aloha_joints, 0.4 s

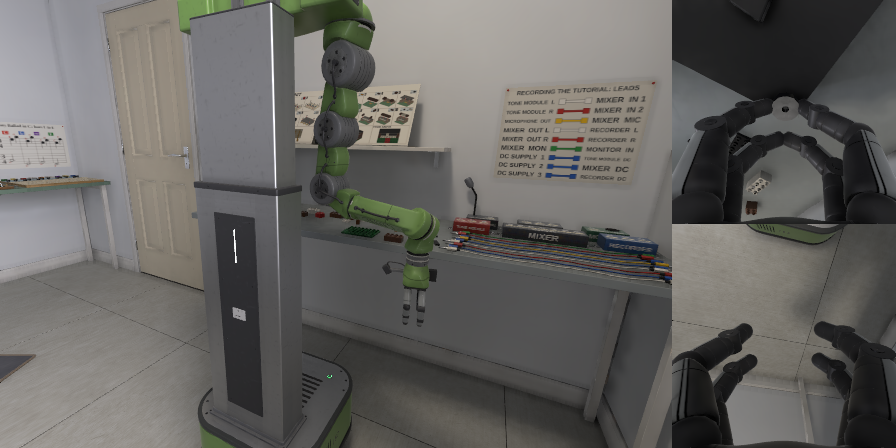R joints 101 -13 -6 103 149 101 35, 36 -434 660, 0 0 -100, 98 22 0, 60, tips 18 -38 147, 18 38 147, -18 38 147, -18 -38 147. L joints 30 -1 54 51 137 131 -47, 490 408 865, 4 -7 -100, 87 49 0, 19, tips 18 18 146, 18 -17 145, -18 -6 142, -18 6 142. Torso joints 730. Base. Camera -764 -577 1107, 87 42 -24, 44 -90 2
[0.516, -0.016, 0.943, 0.895, 2.386, 2.291, -0.819, 0.15, 0.018, 0.018, 0.146, 0.018, -0.017, 0.145, -0.018, -0.006, 0.142, -0.018, 0.006, 0.142, 1.762, -0.221, -0.111, 1.790, 2.602, 1.757, 0.619, 0.48, 0.018, -0.038, 0.147, 0.018, 0.038, 0.147, -0.018, 0.038, 0.147, -0.018, -0.038, 0.147, 0.730, 0.000, 0.000, 0.000]

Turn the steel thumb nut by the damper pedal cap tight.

[0.515, -0.027, 0.986, 0.846, 2.380, 2.298, -1.073, 0.04, 0.018, 0.012, 0.144, 0.018, -0.010, 0.143, -0.018, -0.008, 0.143, -0.018, 0.008, 0.143, 1.761, -0.221, -0.111, 1.790, 2.602, 1.756, 0.619, 0.48, 0.018, -0.039, 0.147, 0.018, 0.038, 0.147, -0.018, 0.038, 0.147, -0.018, -0.038, 0.147, 0.730, 0.000, 0.000, 0.000]
